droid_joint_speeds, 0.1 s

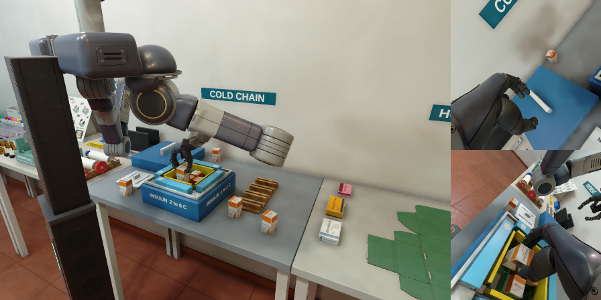R joints 39 66 -106 113 82 -48 -40, 291 25 151, 7 11 -99, -31 95 9, 33, tips 15 23 124, 24 71 125, 6 71 126, -10 43 56, -22 41 51. L joints 53 27 -8 119 32 -114 -23, 383 390 252, 0 0 -100, -100 0 0, 48, tips 15 -15 124, 23 -78 125, 6 -78 125, -10 -40 66, -21 -39 60. Torso joints 706. Base. Camera -213 -775 589, 63 69 -36, 74 -67 0

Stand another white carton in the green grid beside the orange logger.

[0.19, -0.18, -0.22, -0.10, -0.01, 0.20, -0.34, 0.81, 0.000, 0.000, 0.000, 0.000, 0.000, 0.000, 0.000, 0.000, 0.000, 0.000, 0.000, 0.000, 0.000, 0.000, 0.000, 0.00, 0.00, 0.00, 0.00, 0.00, 0.00, 0.00, 0.50, 0.000, 0.000, 0.000, 0.000, 0.000, 0.000, 0.000, 0.000, 0.000, 0.000, 0.000, 0.000, 0.000, 0.000, 0.000, 0.001, 0.000, 0.000, 0.00]
